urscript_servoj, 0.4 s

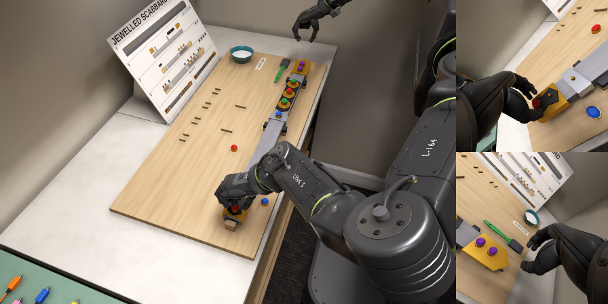R joints 85 92 -108 122 49 -42 48, 432 -385 125, 0 -1 -100, 100 1 0, 28, tips 12 19 104, 20 59 105, 6 60 105, -9 34 55, -18 33 50. L joints 76 80 -112 129 18 -53 80, 420 307 76, 5 6 -100, -100 -1 -5, 29, tips 13 -19 104, 20 -61 105, 5 -59 105, -9 -35 50, -18 -34 46. Torso joints 734. Base. Camera 237 763 744, 28 -64 -71, -93 -37 -3
servoj([1.4902, 1.6052, -1.8826, 2.1293, 0.8592, -0.7341, 0.8390]) # right
rq_move(166) # right
set_thumb([0.012, 0.019, 0.104]) # right
set_index([0.020, 0.059, 0.105]) # right
set_middle([0.006, 0.060, 0.105]) # right
set_ring([-0.009, 0.034, 0.055]) # right
set_little([-0.018, 0.033, 0.050]) # right
servoj([1.3333, 1.3892, -1.9630, 2.2554, 0.3156, -0.9170, 1.4040]) # left
rq_move(163) # left
set_thumb([0.013, -0.019, 0.104]) # left
set_index([0.020, -0.061, 0.105]) # left
set_middle([0.005, -0.059, 0.105]) # left
set_ring([-0.009, -0.035, 0.050]) # left
set_little([-0.018, -0.034, 0.046]) # left
set_torso([0.734])
set_base([0.000, 0.000, 0.0000])

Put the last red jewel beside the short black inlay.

servoj([1.4900, 1.6046, -1.8828, 2.1284, 0.8592, -0.7337, 0.8390]) # right
rq_move(165) # right
set_middle([0.006, 0.061, 0.105]) # right
set_ring([-0.009, 0.033, 0.055]) # right
set_little([-0.018, 0.033, 0.049]) # right
servoj([1.3539, 1.1270, -1.8743, 2.2340, 0.4473, -1.1205, 1.4735]) # left
rq_move(166) # left
set_thumb([0.012, -0.019, 0.104]) # left
set_index([0.020, -0.060, 0.105]) # left
set_ring([-0.009, -0.034, 0.054]) # left
set_little([-0.018, -0.034, 0.049]) # left
set_base([0.000, 0.000, -0.0003])
